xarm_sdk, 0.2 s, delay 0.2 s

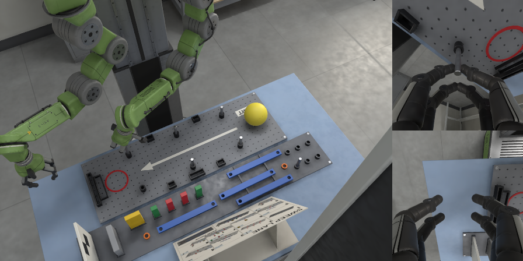R 259 -533 140, 0 0 -100, 0 100 0, 49, tips 18 -32 147, 18 32 147, -18 32 147, -18 -32 147. L 226 -227 96, -24 -25 -94, 71 -70 1, 5, tips 18 10 146, 18 -10 146, -18 -5 145, -18 5 145. Base. Camera 1010 -188 1325, -49 18 -85, 42 91 -5
right.set_servo_cartesian([258.9, -533.4, 139.8, -180.0, -0.1, -180.0])
right.set_gripper_position(330)
right.move_thumb(18.4, -32.5, 146.5)
right.move_index(18.4, 32.4, 146.6)
right.move_middle(-18.4, 32.4, 146.6)
right.move_ring(-18.4, -32.4, 146.7)
left.set_servo_cartesian([225.8, -227.2, 95.8, 179.6, 20.1, 45.1])
left.set_gripper_position(32)
left.move_thumb(18.4, 10.4, 145.9)
left.move_index(18.4, -10.4, 146.3)
left.move_middle(-18.4, -4.7, 144.9)
left.move_ring(-18.4, 4.8, 144.7)
base.move(0.0, 0.0, 0.0)

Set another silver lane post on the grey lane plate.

right.set_servo_cartesian([258.9, -533.4, 139.8, -180.1, -0.1, -180.0])
right.set_gripper_position(333)
right.move_thumb(18.4, -32.7, 146.5)
right.move_index(18.4, 33.1, 146.8)
right.move_middle(-18.4, 33.1, 146.8)
right.move_ring(-18.4, -33.1, 146.8)
left.set_servo_cartesian([226.2, -227.0, 85.0, 179.6, 20.1, 45.1])
left.set_gripper_position(0)
left.move_thumb(18.4, -15.2, 130.7)
left.move_index(18.4, 26.0, 122.6)
left.move_middle(-18.4, 27.7, 122.0)
left.move_ring(-18.4, -27.3, 122.6)
base.move(-0.1, 0.1, 0.0)
